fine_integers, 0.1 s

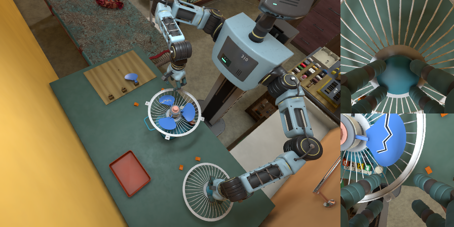R 408 -99 288, -1 -1 -100, 15 -99 1, 36, tips 18 -26 131, 19 26 131, -19 26 131, -19 -26 131. L 531 412 133, 0 0 -100, 71 71 0, 27, tips 19 22 130, 19 -21 131, -19 -21 130, -19 23 130. Base. Camera 781 246 971, -34 -29 -89, -80 59 11
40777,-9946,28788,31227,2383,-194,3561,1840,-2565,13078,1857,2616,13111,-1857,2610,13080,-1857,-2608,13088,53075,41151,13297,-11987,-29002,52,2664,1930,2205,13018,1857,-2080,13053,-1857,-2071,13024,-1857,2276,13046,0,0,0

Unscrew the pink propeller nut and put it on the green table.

43583,-4082,28742,31415,949,-28,3623,1842,-2585,13082,1857,2645,13052,-1857,2586,13070,-1857,-2558,13079,53361,42882,9165,-12006,-29034,-50,1175,1902,1267,12750,1857,-441,12493,-1857,-440,12471,-1857,623,12495,-3,-18,-1
